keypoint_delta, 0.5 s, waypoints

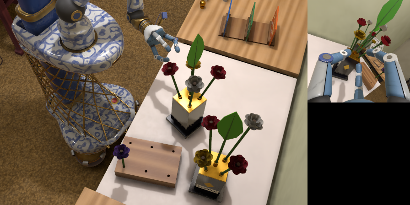R 60 979 853, 56 -3 -83, -82 -11 -55, 44, tips 0 -30 147, 26 15 147, -26 15 147. Base. Camera 1239, 0 84 54, 100 0 0

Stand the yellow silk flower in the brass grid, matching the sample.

R496498507500498499499497499t500500500i500500500m500500500
